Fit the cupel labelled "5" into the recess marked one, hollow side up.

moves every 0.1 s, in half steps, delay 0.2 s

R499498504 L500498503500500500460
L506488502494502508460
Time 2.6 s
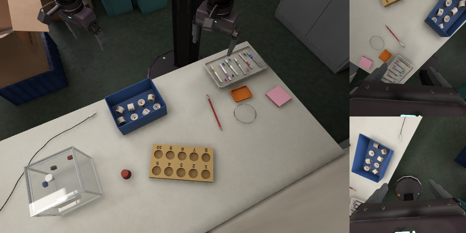C565 R428627382500600500413500549110e441592470 L531623370500600500413500549110e582504394

L517474501485502518460
L519470502484504523500e598540570
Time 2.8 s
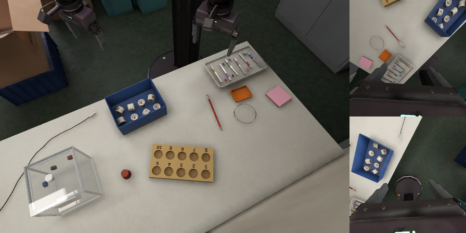C565 R427627382500600500413500549110e441592470 L531623370499600500413500550110e582504394

L509478505486504520500e569542557
R500498503 L500482503489504514460e538520539
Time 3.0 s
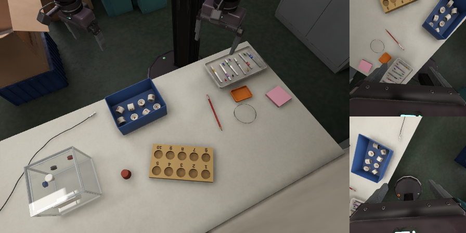C565 R427627382500600500413500549110e441592470 L533620370491599493414495551107e592507400

L497482500488504511460
L488478495484504516464e519480534
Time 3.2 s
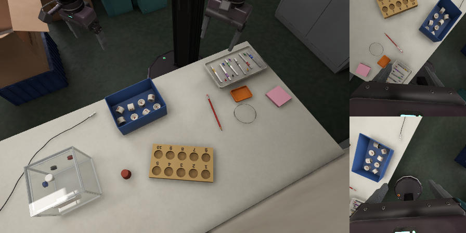C565 R428626383499600500413499549110e441592470 L534618370483598489415491553078e601513408

L475474490479504522500e511470530
L459478484478506518500
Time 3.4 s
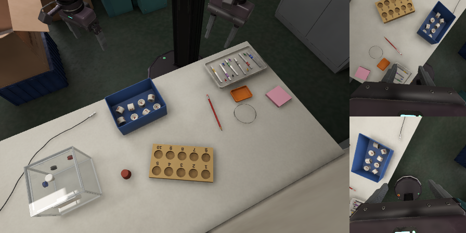C565 R428627382500600501413499550110e441592470 L533616369478596484417490554050e604512411

L435486478480506512500
R500498503 L426492473485506506500
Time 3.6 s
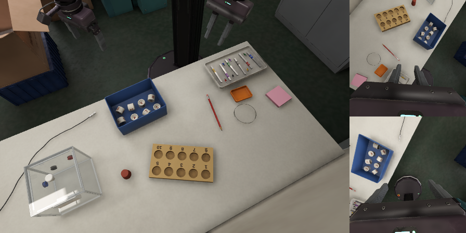C565 R427627382500600500413499550110e441592470 L529613367470593477419488557035e605508415

L441498474492504501500e502682491
L454500480496504499500e481666495
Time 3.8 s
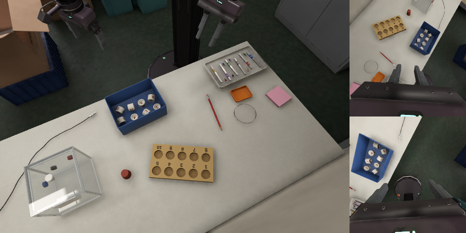C565 R428626383500600500413500549110e441592470 L521612365466590471421489560035e606514414

L453498487497506497500e460630485
L448500488497504495500
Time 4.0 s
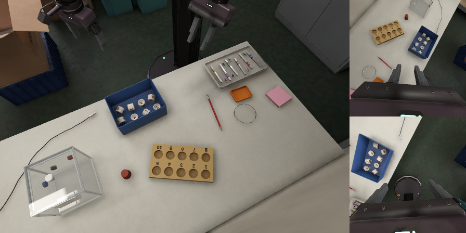C565 R428627382500600500413499549110e441592470 L515612361465589470422490561035e607533413

L428500480498506493500
R500498503 L411502470499510492500e400564436
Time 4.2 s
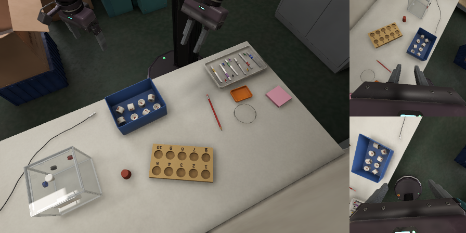C565 R428627382500600500413499549110e441592470 L510613360466589470423492563035e603548412

L404500465500514490500e396520425
L406498463500516490500e399496427
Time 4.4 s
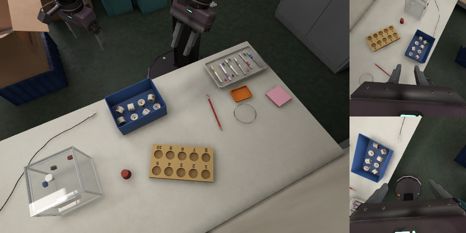C565 R428626382500600500413499549110e441592470 L499613356468590471425495566035e588561403

R499498504 L407494465500516490500e397480433
L409490466502516491500e399464440
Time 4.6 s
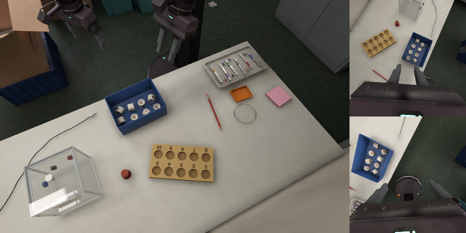C565 R427627382500600500413500549110e441592470 L488614351470592473430497571035e577561395

L407488465504518493500e396452447
L410486462504520493500e394446456
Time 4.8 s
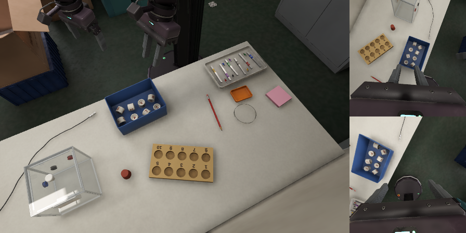C565 R427627382500600500413500549110e441592470 L480613348471593476433499574035e571559392

L414484463504520493500e396436466
L423484465502518494500e397446480
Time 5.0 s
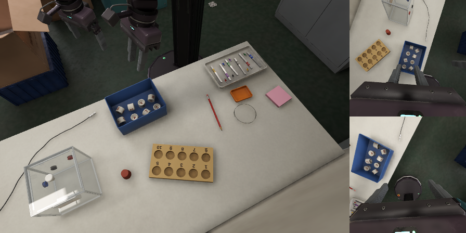C565 R428626382500600500413500549110e441592470 L470612344473594479439499579035e560554386

R500498503 L438482472501516496500e411466494
L456486481501514498500e428478500
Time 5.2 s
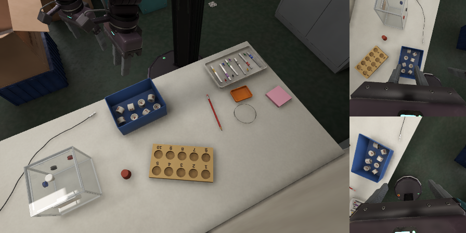C565 R427627382500600500413500549110e441592470 L459611338474595484446500584035e543545381

L478492492
hold
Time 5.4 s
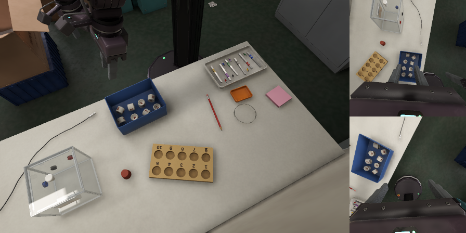C565 R427627382500600500413500549110e441592470 L453609335474596486451500587035e536542381

L502498504500500500500
L502498504
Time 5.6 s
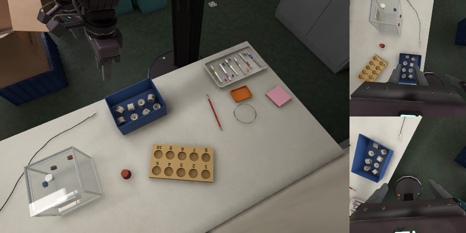C565 R427627382500600500413500549110e441592470 L452609335474596486452500588035e535542381

hold
L499500504
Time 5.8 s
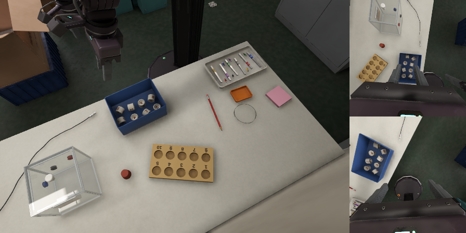C565 R428627382500600500413500549110e441592470 L453609335474596486452500588035e535542381

hold
L499498507
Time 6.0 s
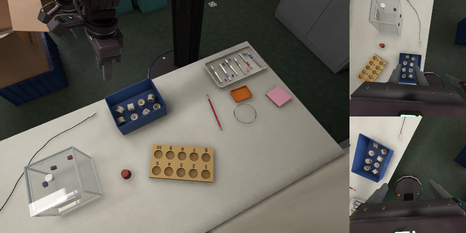C565 R428627382500600500413500549110e441592470 L453609335474596486452500588035e535542381

hold
hold
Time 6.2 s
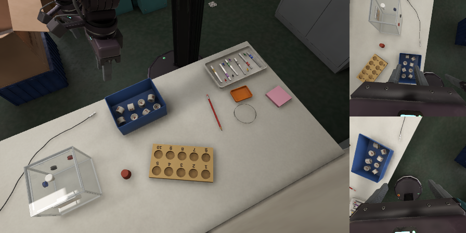C565 R427627382500600500413500549110e441592470 L452609335474596486452500588035e535542381

L501498506
hold
hold
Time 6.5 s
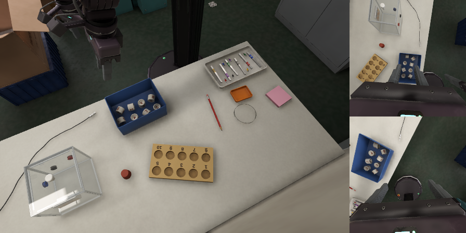C565 R428627382500600500413500549110e441592470 L452609335474596486452500588035e535542381

R499502504 L499500504
R499510504e498508493 L499508504e489510501
R500520503e498520493 L501520506e492522501
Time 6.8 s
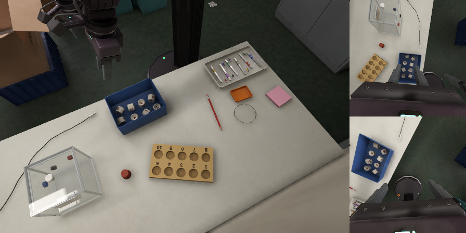C565 R428627382500600500413500549110e441592470 L452609335474596486452500588035e535542381

R499530502e498530493 L500530503e492532501
R499538502e499534494 L500538503e490538502
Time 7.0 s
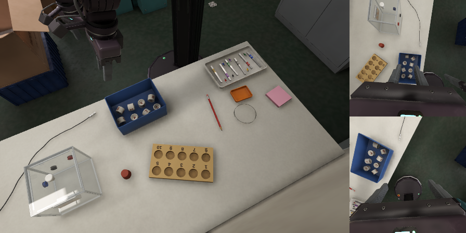C565 R428629382500600500413500549110e441593470 L452611336474596486452500588035e535543381

R499550504e501538496 L499548504e490544502
R500548503e500538497 L499548504e490544502
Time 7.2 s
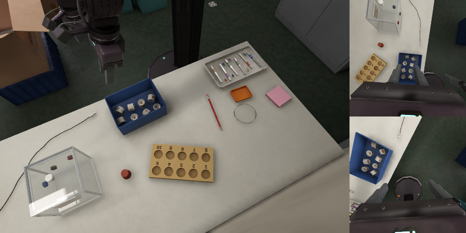C565 R427634382500600500413499549110e441599470 L452616335474596486452500588035e535549381

R500540503e499536494 L502540504e492542501
R499536504e498536493 L500536503e492538501
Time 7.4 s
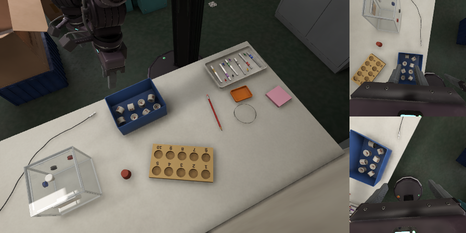C565 R428640382500600500413500549110e441603471 L452622335474596486452500588035e535554381

R499538504e498538496 L500538503e492538501
R499540504e498538493 L499538504e492540501
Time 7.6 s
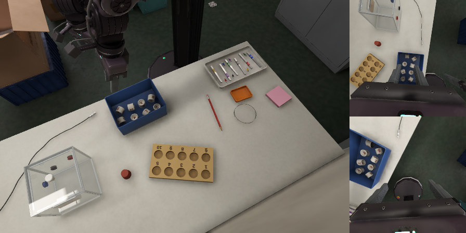C565 R428644382500600500413500549110e441608470 L452627335474596486452500588035e535558381

R500540503e498538493 L499538504e492542501
R500538503e498538493 L500538503e492542501
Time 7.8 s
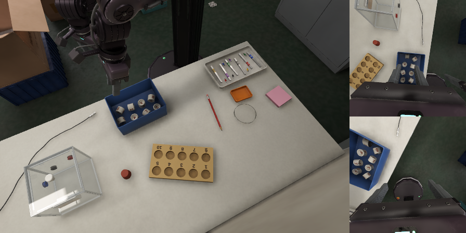C565 R427649382500600500413500549110e441613471 L452631335474596486452500588035e535563381

R499538502e498538493 L502540504e492542501
R499540502e499538494 L502540504e492542501
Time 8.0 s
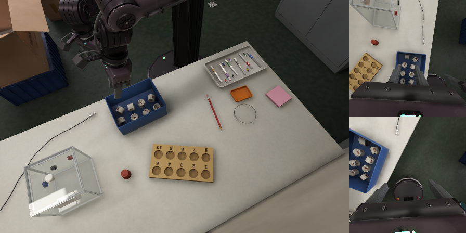C565 R428653382500600500413500549110e441615471 L452635335474596486452500588035e535565381

R500542503e498538496 L500542503e490542502
R500538503e498538496 L500538503e490540502
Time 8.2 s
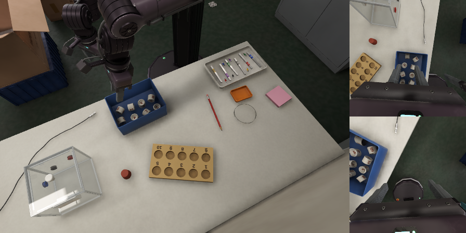C565 R427657382500600500413500549110e441620470 L452639335474596486452500588035e535570381

R499538504e499538494 L499538504e492540501
R499540504e499538494 L499538504e492540501
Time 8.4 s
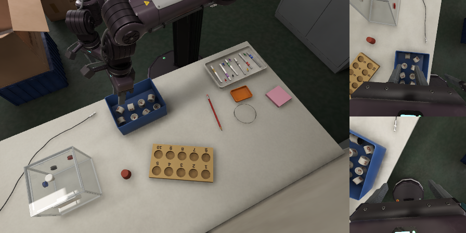C565 R428662382500600500413500549110e441624470 L452644335474596486452500588035e535575381

R500498503e498500493 L500498503e492502501
Re498478493 Le492480501
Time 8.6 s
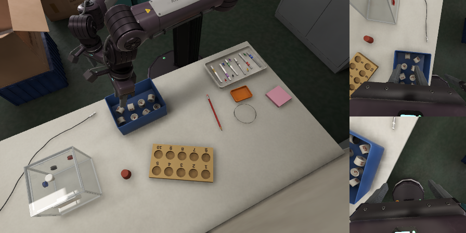C565 R427668382500600500413500549110e441631470 L452650335474596486452500588035e535582381

hold
hold
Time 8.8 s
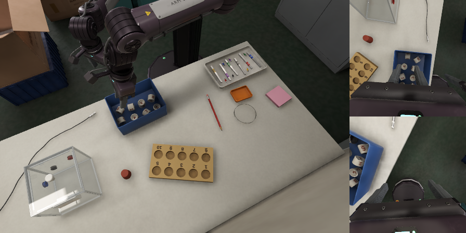C565 R427664382500600500413500549110e441631470 L452647335474595486452500588035e535581381

hold
L500504503
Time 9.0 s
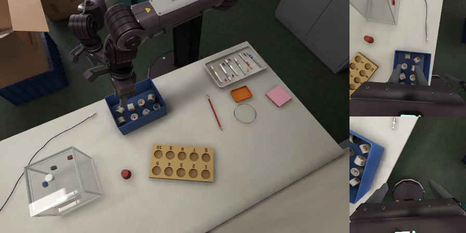C565 R428665382500600500413500549110e441629470 L453647336474596486452500588035e535579381

L504526508496498505500
L508552509494496511500
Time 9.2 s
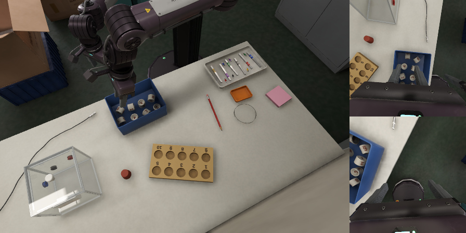C565 R428665382500600500413500549110e441629470 L452648335474596486452500588035e535579381

L500572503494494511500
L488584495495496506500
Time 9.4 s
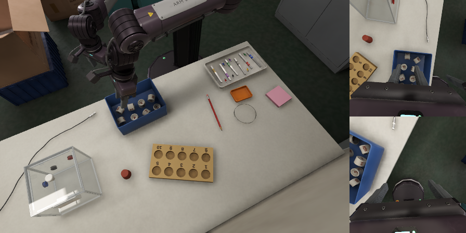C565 R427665382500600500413500549110e441629470 L453652336472595484451500587035e536581381

L478586492497498503500
L473578488
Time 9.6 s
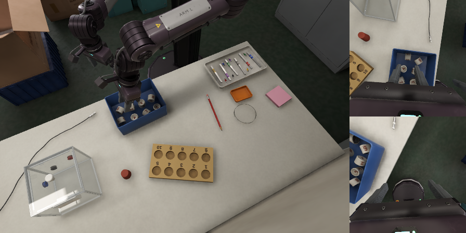C565 R428665382500600500413500549110e441629470 L452661336469593482449500586035e540586382

L476566488
L481552492
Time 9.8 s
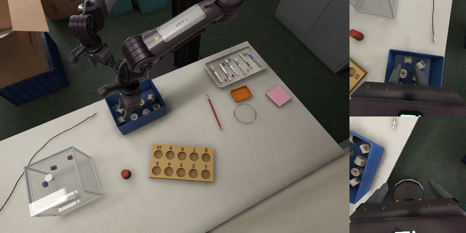C565 R428665382500600500413500549110e441629470 L450670334468593482449500586035e536590384

L485538496
L491526498
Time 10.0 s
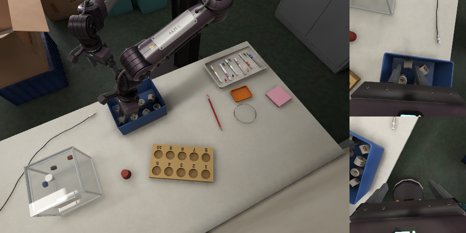C565 R427665382500600500413500549110e441629470 L447678332468593482449500586035e531593386

L496512499
hold
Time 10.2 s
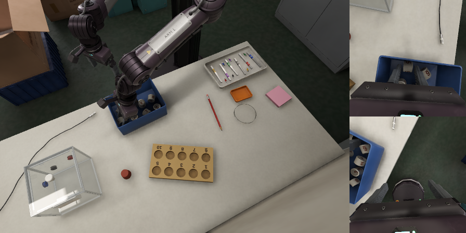C565 R428665382500600500413500549110e441629470 L445682332468593481449500586035e526594387

hold
L502496504499500502479
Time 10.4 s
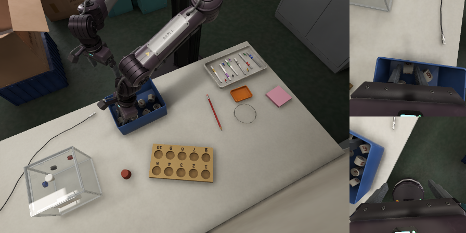C565 R428665382500600500413500549110e441629470 L445683331468593481449500586035e524595388

L502498504
hold
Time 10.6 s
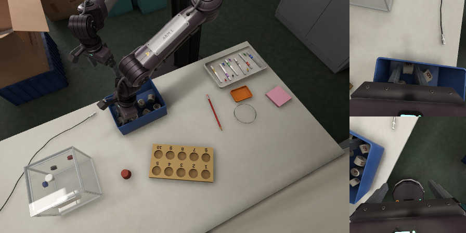C565 R428665382500600500413500549110e441629470 L445683331468593481449500586035e524595388

hold
hold
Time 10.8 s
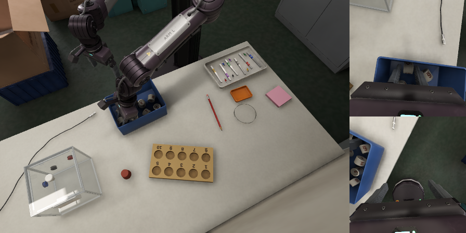C565 R428665382500600500413500549110e441629470 L445683331468593481449500586035e525595388

hold
hold
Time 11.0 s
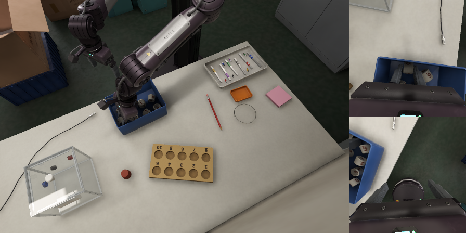C565 R428665382500600500413500549110e441629470 L445683331468593481449500586023e525595388

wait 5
L502496504
hold
hold
L505472504
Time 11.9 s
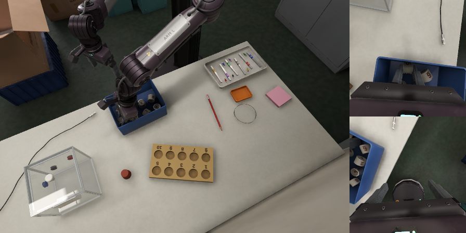C565 R428665382500600500413500549110e441629470 L445683331468593481449500586023e525595388

L508444506
L512420507
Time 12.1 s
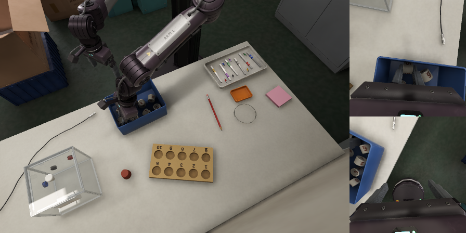C565 R427665382500600500413500549110e441629470 L445682332468593481449500586023e525595388

L514406509500504497500e524458481
L529412511499516494500
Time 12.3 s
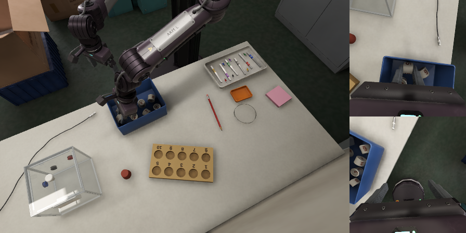C565 R427665382500600500413500549110e441629470 L446675332468593481449500586023e529593386

L547432513500526490500
L554458513500532490500
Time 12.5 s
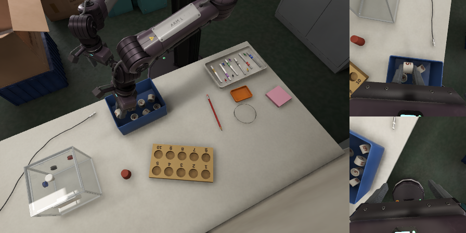C565 R428665382500600500413500549110e441629470 L448664332468593481451501587023e533589384

L555478512499536489500
L556492510500536487500
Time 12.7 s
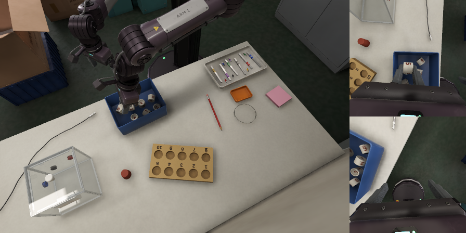C565 R428665382500600500413500549110e441629470 L454658334470594484461503592023e538585382

L554496511499534489500
L552498512499534489500
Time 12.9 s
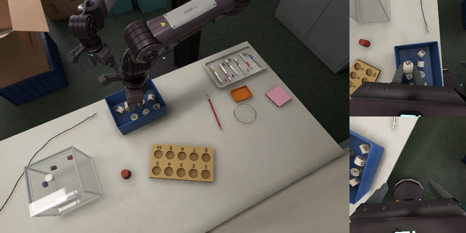C565 R428665382500600500413500549110e441629470 L460657334472595488475505597023e542583381

L555496512499536489500
L555494512499536489500
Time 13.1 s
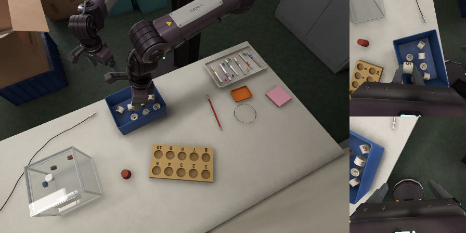C565 R428665382500600500413500549110e441629470 L468657336475597492491506599023e547581381

L555496512499534489500
L554498511499534489500e513482497
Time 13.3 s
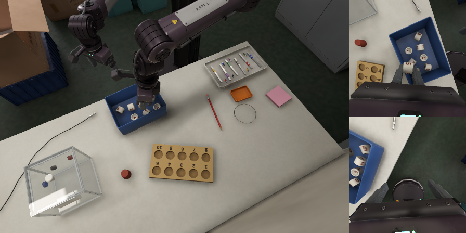C565 R428665382500600500413500549110e441629470 L472656336478597494502507600023e548580381

L555496509497536487500e515468497
L554494511497536487500e515460497
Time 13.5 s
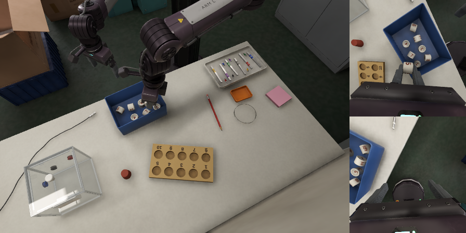C565 R428665382500600500413500549110e441629470 L479656337481598497516506599023e551579381

L554496511499534489500e513462497
L555496509499534489500e513460500
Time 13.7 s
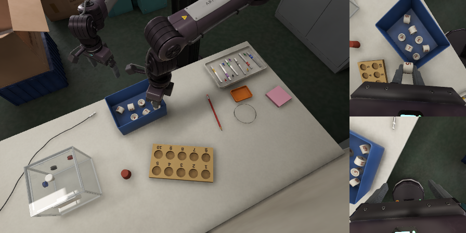C565 R428665382500600500413500549110e441629470 L486656338486599498533506594023e555573380

L555498509499534489500e510462498
Re499496494 L555506509499534489500e507468501
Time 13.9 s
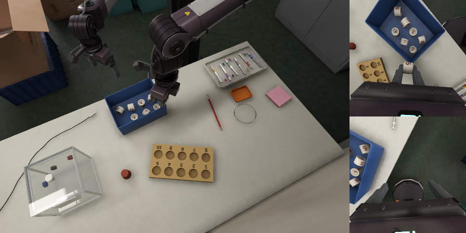C565 R428665382500600500413500549110e441629470 L491656339489599499543505590023e557571380

L553518508499534489500e508480499
L543544507498528490500e499506502
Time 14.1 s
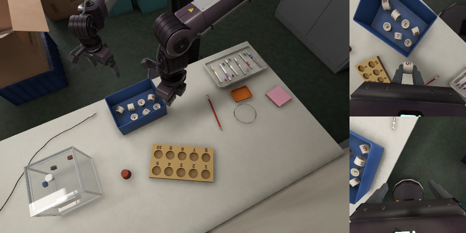C565 R428665382500600500413500549110e441629470 L497656339494600500555503584023e559566381

L530570507498520493500e490524497
L516578506
